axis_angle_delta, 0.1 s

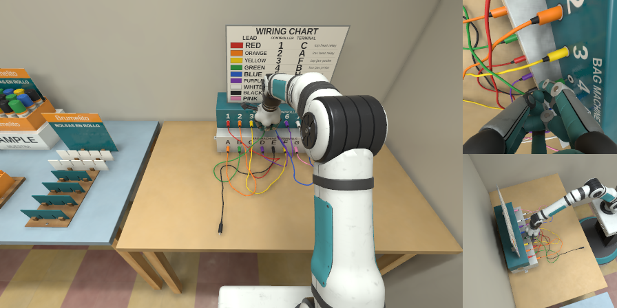R 743 46 982, 27 0 -96, 29 -95 8, 17, tips 0 25 104, 12 -6 149, 6 11 149, 4 -10 124, 23 10 79. Base. Head 0 45. Camera 24 187 1557, 71 0 -71, 0 -100 0

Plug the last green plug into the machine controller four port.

position: 0.3 0.0 0.1; rotation: 0.00 -1.00 0.00 1.2; gripper: 2.1; thumb: 0.0 0.3 -0.5; index: -0.5 0.9 -0.4; middle: 0.2 -0.9 -0.3; ring: 0.8 -0.7 -1.2; little: -0.2 -0.3 1.3
